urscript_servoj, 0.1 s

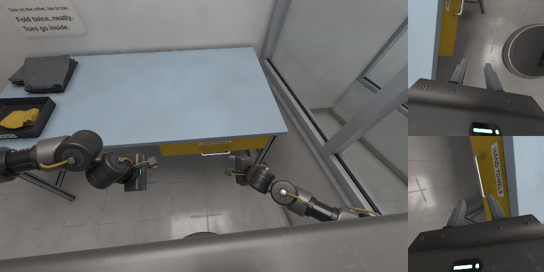R joints 5 32 -51 101 4 -42 -37, 467 -167 774, 66 27 -71, 74 -2 68, 47. L joints 56 41 -88 127 -58 -44 61, 399 146 901, 29 -34 -90, -95 2 -31, 39. Torso joints 847. Base. Head -6 56. Camera 120 -7 1531, 55 -6 -83, -10 -99 0
servoj([0.0943, 0.5537, -0.8828, 1.7637, 0.0701, -0.7274, -0.6437]) # right
rq_move(146) # right
servoj([0.9857, 0.7241, -1.5344, 2.2105, -1.0144, -0.7622, 1.0661]) # left
rq_move(166) # left
set_torso([0.847])
set_base([0.000, 0.000, 0.0000])
set_head([-0.1036, 0.9791])

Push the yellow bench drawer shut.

servoj([0.0686, 0.6070, -0.8636, 1.8457, 0.0056, -0.7617, -0.5782]) # right
rq_move(143) # right
set_base([0.000, 0.000, 0.0001])
